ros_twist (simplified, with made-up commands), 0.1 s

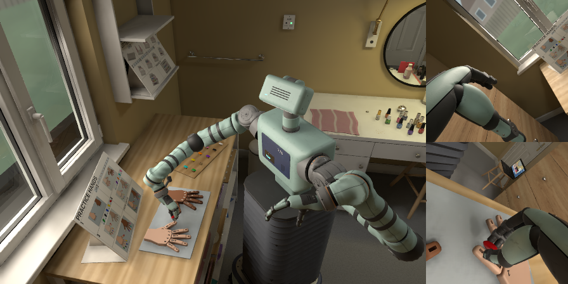R 513 -159 836, 0 3 -100, -25 97 3, 10, tips 12 26 104, 18 48 105, 3 50 105. L 355 364 1250, 38 -18 -91, -82 38 -42, 81, tips 13 10 103, 18 -89 104, 3 -90 105. Base. Camera 783 802 1930, -37 -73 -58, -88 47 -3

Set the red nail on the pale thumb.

right_twist: {linear: {x: 0.000, y: 0.002, z: -0.012}, angular: {x: 0.00, y: 0.00, z: -0.09}}
right_gripper: {position: 0.000}
right_thumb: {thumb_x: 0.000, thumb_y: 0.000, thumb_z: 0.000}
right_index: {index_x: 0.000, index_y: 0.000, index_z: 0.000}
right_middle: {middle_x: 0.000, middle_y: 0.000, middle_z: 0.000}
left_twist: {linear: {x: 0.000, y: 0.000, z: 0.000}, angular: {x: 0.00, y: 0.00, z: 0.00}}
left_gripper: {position: 0.081}
left_thumb: {thumb_x: 0.000, thumb_y: 0.000, thumb_z: 0.000}
left_index: {index_x: 0.000, index_y: 0.000, index_z: 0.000}
left_middle: {middle_x: 0.000, middle_y: 0.000, middle_z: 0.000}
cmd_vel: {linear: {x: 0.000, y: 0.000}, angular: {z: 0.00}}
